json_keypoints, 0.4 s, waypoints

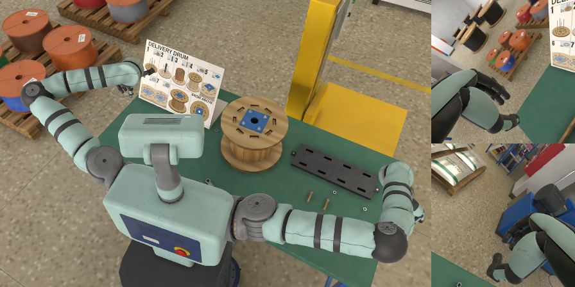R 283 -674 237, -1 0 -100, -34 -94 1, 12, tips 15 22 90, 14 57 92, 6 36 62. L 398 375 349, 0 0 -100, -41 -91 0, 27, tips 13 -20 104, 18 -59 105, 3 -59 105. Base. Camera -332 -259 1289, 54 21 -82, 34 -94 -1
{"right": {"points": [284.0, -673.3, 357.1, 288.1, -658.8, 236.9, 277.3, -688.7, 237.2], "thumb": [14.5, 22.0, 90.0], "index": [14.3, 56.5, 91.7], "middle": [5.5, 36.2, 62.3]}, "left": {"points": [397.7, 375.1, 468.7, 388.6, 353.9, 348.6, 407.6, 396.3, 348.7], "thumb": [12.6, -20.0, 104.0], "index": [17.8, -58.9, 105.1], "middle": [3.3, -59.3, 105.1]}, "base": [0.0, 0.0, 0.000]}

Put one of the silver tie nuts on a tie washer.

{"right": {"points": [283.6, -674.2, 356.4, 287.8, -659.6, 236.3, 276.9, -689.7, 236.5], "thumb": [14.6, 21.9, 90.0], "index": [14.2, 56.9, 91.6], "middle": [5.5, 36.2, 62.5]}, "left": {"points": [397.3, 374.0, 468.9, 388.1, 352.8, 348.9, 407.2, 395.3, 349.0], "thumb": [12.7, -19.9, 104.0], "middle": [3.4, -58.8, 105.1]}, "base": [2.1, 1.2, 0.078]}
